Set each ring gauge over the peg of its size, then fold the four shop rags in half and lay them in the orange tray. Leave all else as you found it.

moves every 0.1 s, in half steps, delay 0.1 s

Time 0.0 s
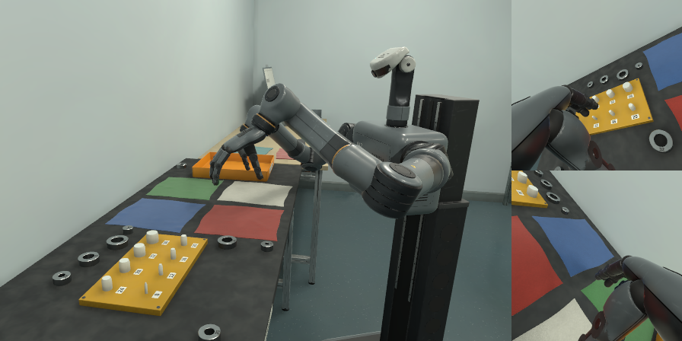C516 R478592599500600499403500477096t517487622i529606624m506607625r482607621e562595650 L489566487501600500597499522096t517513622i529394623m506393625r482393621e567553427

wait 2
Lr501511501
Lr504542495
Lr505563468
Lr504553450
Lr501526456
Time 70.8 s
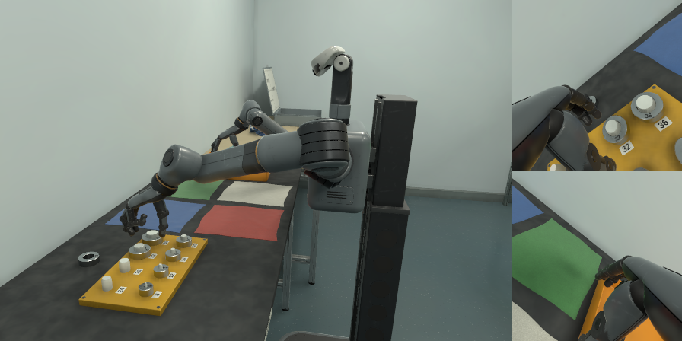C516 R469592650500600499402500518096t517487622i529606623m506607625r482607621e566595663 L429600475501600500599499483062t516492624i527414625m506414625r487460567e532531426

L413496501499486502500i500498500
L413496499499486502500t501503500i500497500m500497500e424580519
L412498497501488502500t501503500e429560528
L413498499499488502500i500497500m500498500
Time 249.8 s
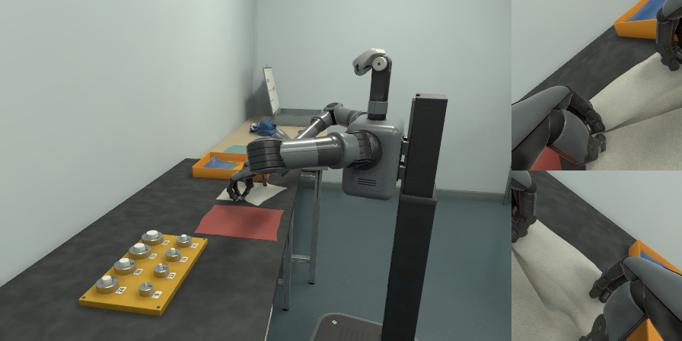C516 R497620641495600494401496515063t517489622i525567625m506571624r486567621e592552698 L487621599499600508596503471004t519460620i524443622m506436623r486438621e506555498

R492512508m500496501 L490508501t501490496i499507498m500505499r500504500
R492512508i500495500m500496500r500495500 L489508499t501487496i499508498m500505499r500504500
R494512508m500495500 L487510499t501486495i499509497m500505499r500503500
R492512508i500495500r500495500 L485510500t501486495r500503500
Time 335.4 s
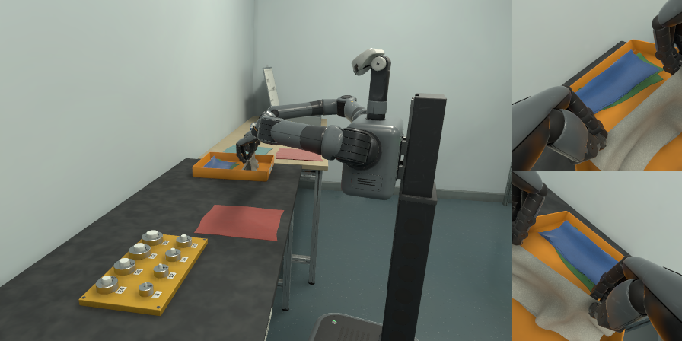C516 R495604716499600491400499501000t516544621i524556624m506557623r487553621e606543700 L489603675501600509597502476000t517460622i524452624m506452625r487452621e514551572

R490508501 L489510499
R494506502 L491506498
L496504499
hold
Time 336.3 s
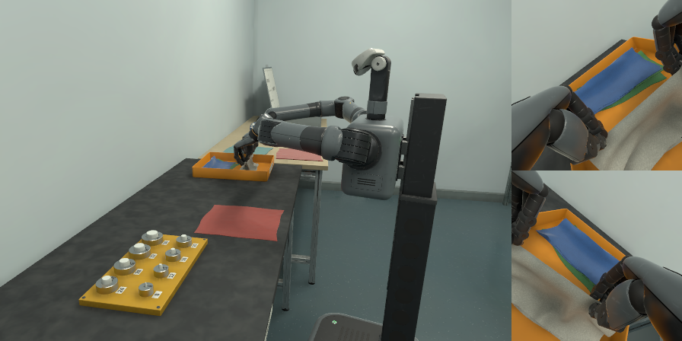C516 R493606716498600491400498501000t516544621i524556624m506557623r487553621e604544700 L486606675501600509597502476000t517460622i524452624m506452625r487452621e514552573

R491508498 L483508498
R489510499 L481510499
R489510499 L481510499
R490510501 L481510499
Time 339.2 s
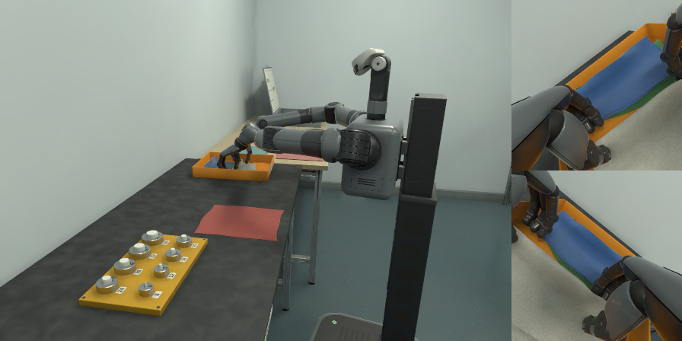C516 R483616715498600491400498502032t517522623i526571625m506571624r485570621e593551698 L471616675501600509597502476032t517478624i526430625m506429624r486432621e517559576

Ri500499500
Rm500499500
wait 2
R500492500 L500490500
R498482501 L500482500
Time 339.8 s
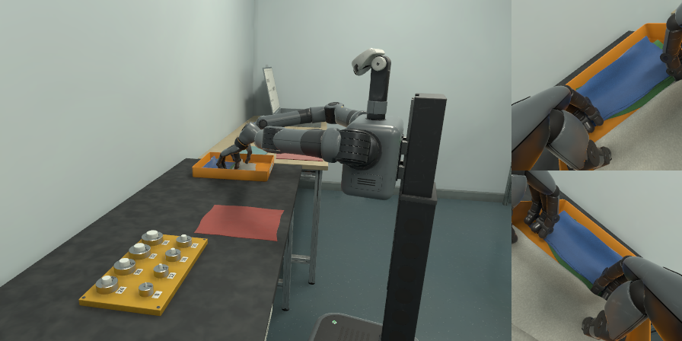C516 R483616715498600491400498501032t517523623i526571625m506571625r485571621e593551698 L471616675501600509597502476033t517478623i526428625m506429624r485429621e517559576

R498472501 L498474499e498480499
R496466499t500499500i500501500 L498468499t500501500m500499500r500499500
R498464499 L499466498
R498466499t500497500i500502500m500502500r500502500 L503466497t500502500i500498500m500498500r500497500
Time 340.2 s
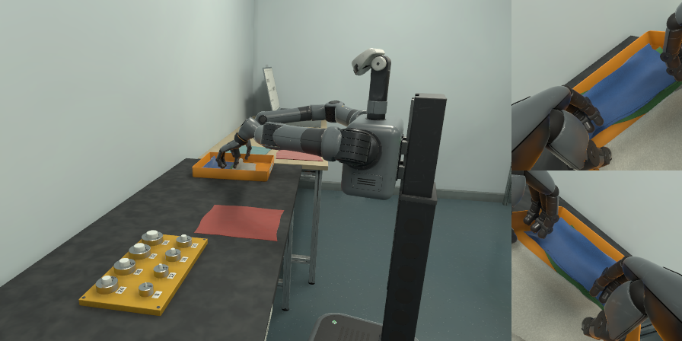C516 R482610715498600491400498501032t517522623i526571625m506571625r485571621e593549698 L470610675500600509597502476033t517478623i526428625m506428624r485429621e517556576

R499464498i500502500 L505466495m500498500
R499464496i500502500m500503500r500503500e501480498 L504464493t500503500i500497500m500497500r500497500
R501464496t500498500i500503500m500503500r500503500 L506464492r500498500
R501466496t500498500 L506466492t500503500i500498500m500498500r500498500
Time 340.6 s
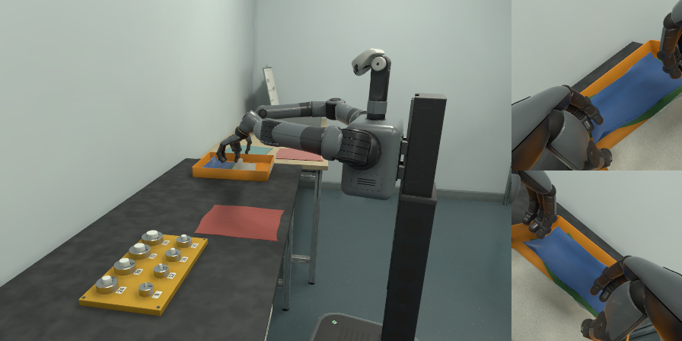C516 R482602715498600491400498501037t517520623i526574625m506574625r485574621e593546698 L471602674500600509597502476038t517480623i526426625m506426624r485426621e515552574

R501468498t500497500i500503500m500502500r500503500 L507468494t500503500i500498500m500498500r500498500
R501472498m500502500 L505470495i500498500m500498500r500498500
R501478498t500498500i500502500m500502500 L505476495i500498500m500498500r500498500
R499484498 L505486496
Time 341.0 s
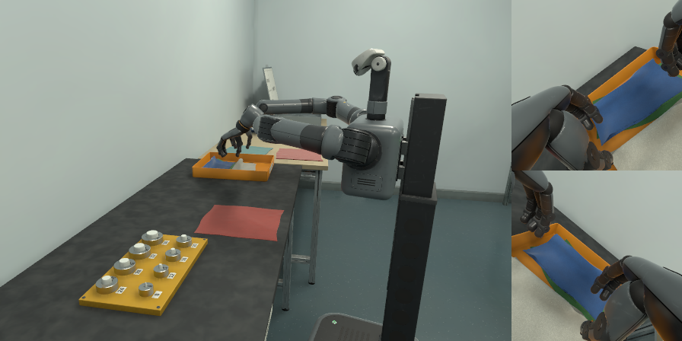C516 R482596714498600491400498502043t517517623i526577625m506577625r485577621e594543697 L472595673500600509597502476043t516483623i526424625m506423624r485423621e514549572

R499490498 L501492498
hold
hold
hold
R502504501501500502500t500503500i500498500m500499500r500499500 L504506499501500502500t501497500i500501500r500501500
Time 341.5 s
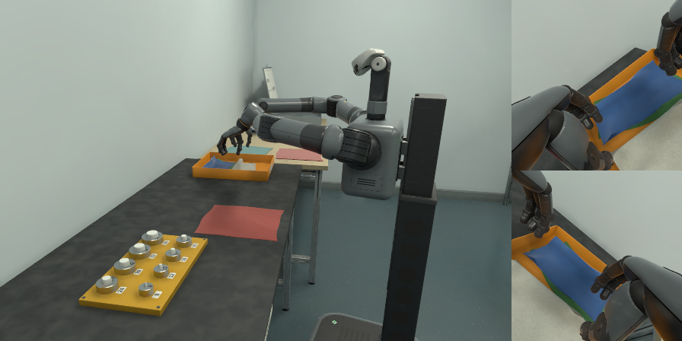C516 R482594714498600491400498501044t517517623i526577625m506578625r485577621e594543697 L473594672501600509597502476044t516483623i526423625m506422624r485422621e514548571

R504510501499500504500t500508499i500495499m500497499r500496500 L506510500501500504500t501492500i500504500m500502500r500504500
R508514500499500504500t500504501i500496500m500496500 L511514501501500504500t500496500m500504500e498500499
R510518499500500506500t500506499i500496499m500497499r501494500 L515518502502500506500t500493499i500504499m500503499r501506500e497500497
R511520501500500508500t500499500i500499500m500499500r500498500 L515518500502500508500t499500500i500502500m500502500r500501500e496500493
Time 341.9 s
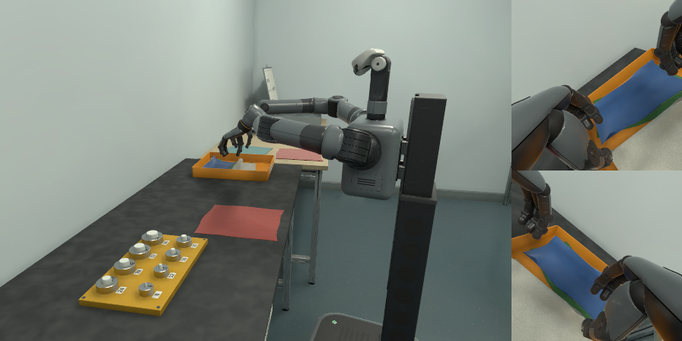C516 R483596714496600491400496501036t517522623i526574624m506575624r485574621e596543698 L474596673499600509597504476037t517478623i526426625m506424624r485425621e513548571

R511520501500500506500t500503500i500496500m500495500r500494500 L515518502502500508500t500497500i500505500m500504500r500504500e498508499
R511518501500500506500m500496501 L513518503502500506500i500503501r500504500e499506498
R510518499500500508500i500496500m500496500r501494500 L515522502502500506500t500497500i500504500m500504500e499506496
R511520501500500508500t500503500i500496500m500495500r500496500 L515520500502500506500t500497500i500505500m500504500r500504500e497512497
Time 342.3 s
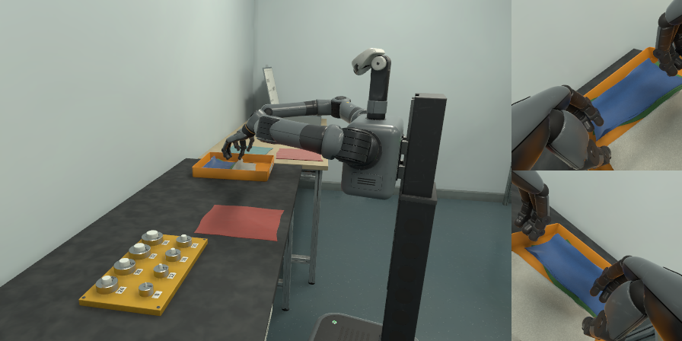C516 R485600714491599491400491501030t517524623i526570624m506571625r485569621e600545699 L477600673493599511597509476030t517476623i526430625m506428624r485430621e513549570

R509518502500500506500t500504500i500496500m500495500r500495500 L515516502502500506500t500497500i499506500m500504500r500504500e500506500
R510522499502500506500i500496500m500495500e513504503 L515522502502500508500t500497500m500504500r500504500e499506502
R509522502502500506500t500504500i500496500m500495500 L511524501502500508500t500497500i500504500m500504500r500504500e501510504
R507524502500500508500t500504500i500496500 L511526501502500506500t500497500m500504500r500503500e498514501
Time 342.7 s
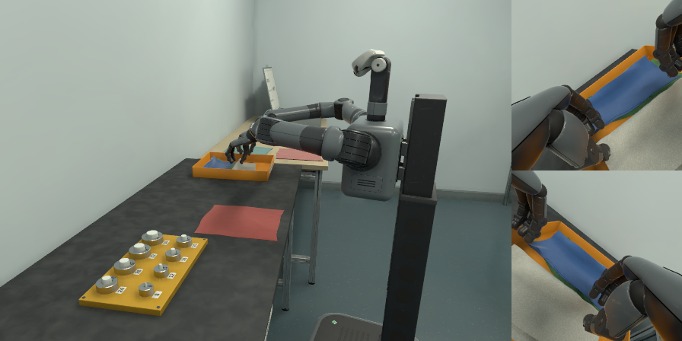C516 R487605715486599492401486501021t517527623i525566624m506565625r486563621e604546700 L480605673488599512596515476022t517473623i525436625m506433624r486435621e513551570

R507532502500500506500t500504500m500497500r500499500 L508532500502500506500t500496500m500504500r500503500
R505532503500500506500t500506498i500497499m500498499 L506530500502500508500t500497499i500503499m500501500
R502530501500500508500t500501500i500499500m500499500 L504530501502500508500t501491497i499506498m500502499
R501530502500500508500t500501500 L502530501502500506500t500501500i500501500m500499500
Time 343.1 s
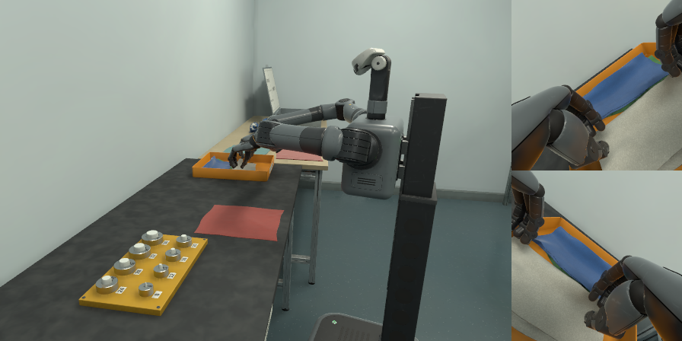C516 R488611715481598492402481501013t517532623i525562624m506561624r486562621e606547701 L481611674483598513595520476014t517469623i525439625m506437624r486438621e513554570

R497526503500500506500t500505499i500497499m500498499 L501528502502500506500t500496500i500502500m500502500
R484518502t500500501i500499500m500500501 L488520501t501491498i500504499m500503500
R474510503t500502500i500499500m500499500r500495500 L476508503t502484495i499509497m500505499r500502500
R469504502t500497501i500502501m500501501r500499500 L469502502t499504502i500497501m500500501r500500501
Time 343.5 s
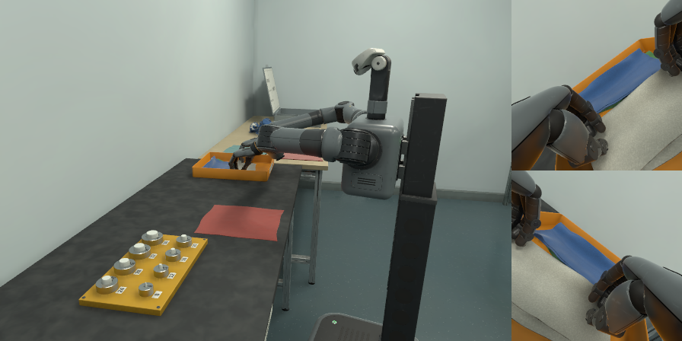C516 R487616716476597492403476502007t517536623i525559624m506560624r486562621e605550701 L481616674479597514594524477007t517464622i524442624m506439624r486439621e513558571

R469502502r500501500 L469502502t499509503m500499501
R468500505 L469502502r500499500e504498505
R470500504 L472500504
R470498504 L472496504i500499500
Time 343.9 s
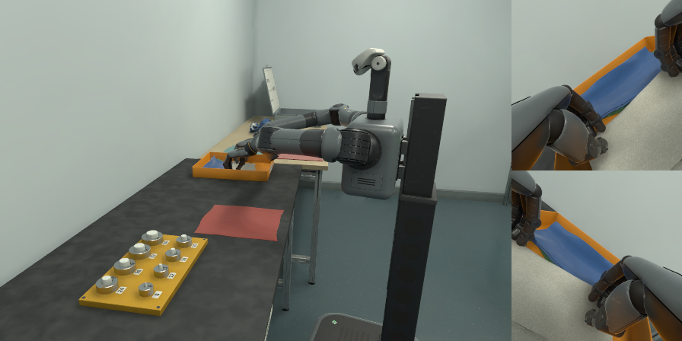C516 R480617717476597492403476501011t517533623i525561625m506561625r486561621e598553700 L474617675479597514594524477010t517466623i525440625m506439625r486439621e514559572

R472494504t500498500i500502500m500502500r500501500 L473494501t500502500i500497500m500498500r500498500
R484482500501500498500 L484484500499500496500t500502500
R496472499500500494500t500497500i500502500m500502500r500502500 L496472499498500494500t500503500m500498500
R503468497500500492500m500502500r500502500 L503466497498500494500i500498500m500498500r500498500
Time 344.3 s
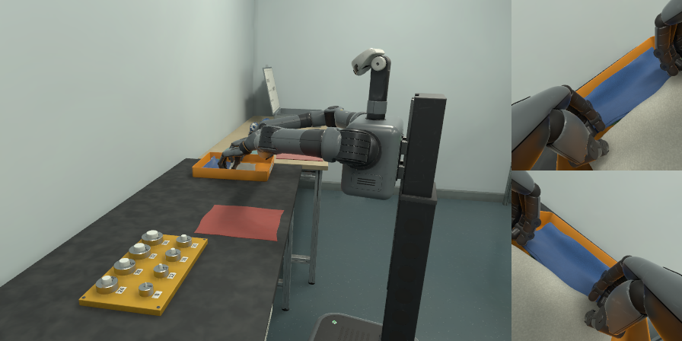C516 R474615717477597492403477501014t517532623i525563625m506562625r486562621e593555698 L469616675480597514595522477014t517468624i525438625m506438625r486437621e515558573

R505468496500500494500t500497500i500502500m500502500r500503500 L505468496498500494500t500503500i500498500m500498500r500498500
R504468499500500494500i500502500m500502500e501478498 L503470497498500492500i500498500m500497500r500497500
R504468499500500492500t500498500i500502500m500502500r500502500e499476496 L501468498498500492500t500502500i500498500
R504468499500500492500t500498500i500502500m500502500r500502500 L503468497498500494500t500502500i500498500m500497500r500498500
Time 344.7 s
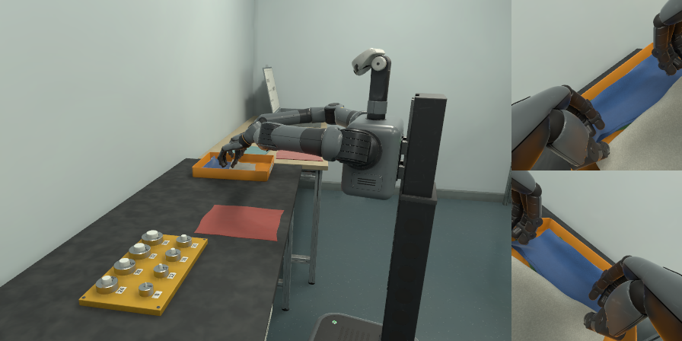C516 R475609717482598492402482501019t517529624i525565625m506564625r486565621e592551698 L470609675485598513596517476019t517471624i525436625m506436625r486435621e514555572

R506468498500500492500t500498500i500502500m500503500r500502500 L505468496498500494500t500502500i500498500r500498500
R505468496500500494500t500497500i500503500r500502500 L503468497498500492500t500503500i500497500m500498500r500498500
R503468497500500494500m500502500r500502500 L503468497498500492500m500498500r500498500
R504472499500500494500t500497500i500502500m500502500r500502500 L503470497498500494500t500503500i500497500m500498500r500498500
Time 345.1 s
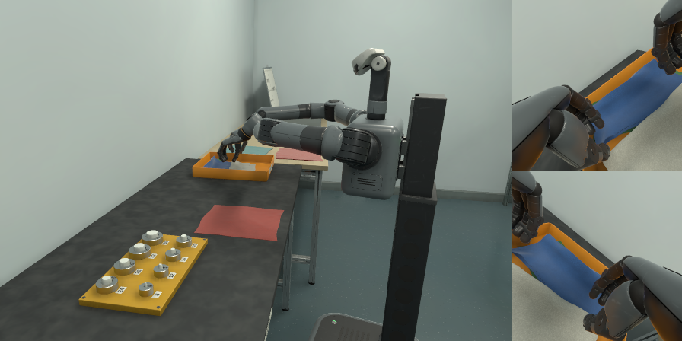C516 R476602716488599492401488501024t517527623i525567625m506567625r486567621e592547697 L470602674490599512596512476024t517473624i525433625m506433625r486433621e514551572

R504474499500500494500i500502500m500502500r500502500 L503474497498500494500m500498500r500498500e502478499
R504478499 L502480499498500494500e504484499
R501486498499500496500 L502484499
R500492500
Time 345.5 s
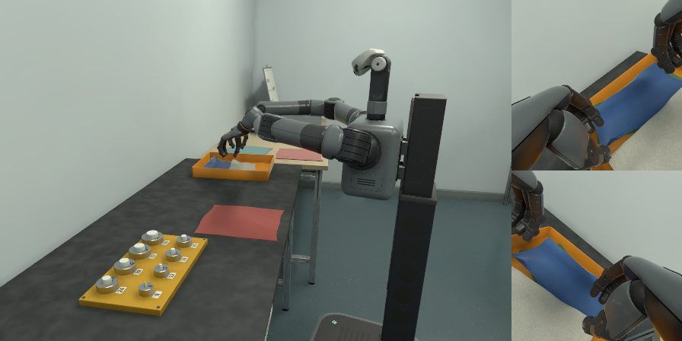C516 R477596716492599492400492501029t517524623i526570625m506570625r485570621e591546697 L471596674495599510597508476029t517476624i526430625m506431625r485430621e514548572

hold
hold
hold
R506506498501500496500 L508506500499500496500
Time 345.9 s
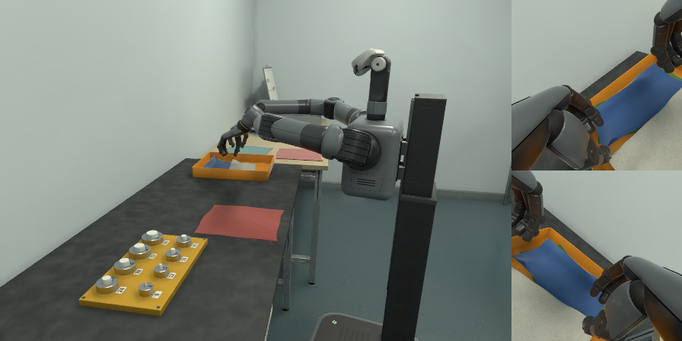C516 R477595716493599491400493501029t517524623i526570625m506570625r485570621e591545697 L471595674495599510597507476029t517476624i526430625m506430625r485430621e514548572

R512514499500502494500 L518514499498498492500
R519522501499502490500 L527522501497498488500
R523528502500502485500 L534528501496498487500
R525530501500502485500e500494500 L535530501496498487500
